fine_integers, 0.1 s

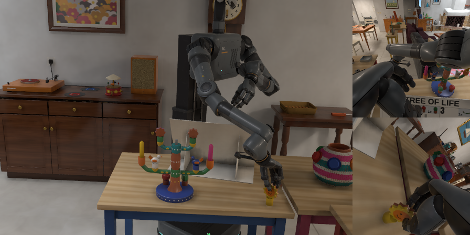R 606 -407 86, 27 -2 -96, 12 99 1, 23, tips 17 28 123, 25 68 124, 6 68 124, -13 40 66. L 316 -239 357, -39 -42 -82, -73 68 0, 40, tips 17 -19 123, 26 -75 125, 6 -75 125, -13 -40 67. Base. Camera 1121 -1731 754, -59 76 -28, 78 62 3
60592,-40685,8641,1759,28653,-103,2328,1724,2811,12291,2542,6776,12436,560,6803,12423,-1310,4005,6602,31636,-23859,35727,10217,-23507,3176,3976,1689,-1870,12345,2608,-7488,12469,560,-7505,12473,-1310,-4024,6684,0,0,0

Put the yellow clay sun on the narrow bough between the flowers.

60409,-40661,8318,1756,28657,-113,2159,1724,3211,12191,2542,6576,12336,560,6603,12323,-1316,4051,6629,31617,-23878,35730,10216,-23508,3176,3957,1695,-1846,12345,2586,-7454,12465,560,-7455,12465,-1323,-4049,6605,-1,-1,-4
